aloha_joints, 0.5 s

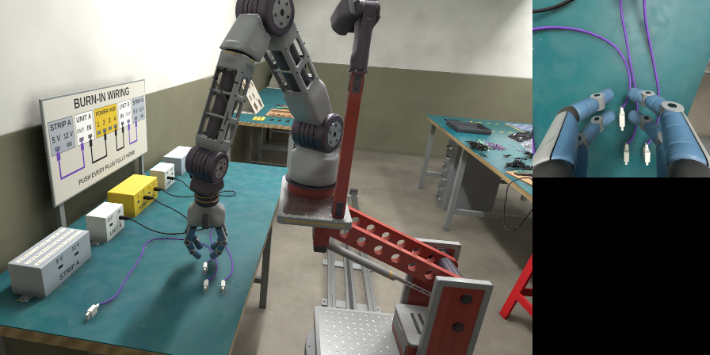R joints -54 36 123 -15 28 -122, 558 328 43, 3 -15 -99, -99 -16 -1, 19, tips 19 -17 147, 18 17 147, -18 18 146, -18 -17 147. Torso joints 409. Base. Camera 363 1203 570, 5 -94 -34, -99 -8 6
[-0.940, 0.632, 2.144, -0.256, 0.485, -2.128, 0.15, 0.019, -0.017, 0.147, 0.018, 0.017, 0.147, -0.018, 0.018, 0.146, -0.018, -0.017, 0.147, 0.409, 0.000, 0.000, 0.000]

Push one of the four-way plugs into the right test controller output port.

[-0.972, 0.696, 2.091, -0.260, 0.490, -2.090, 0.15, 0.019, -0.017, 0.147, 0.018, 0.017, 0.146, -0.018, 0.017, 0.146, -0.018, -0.018, 0.146, 0.409, 0.000, 0.000, 0.000]
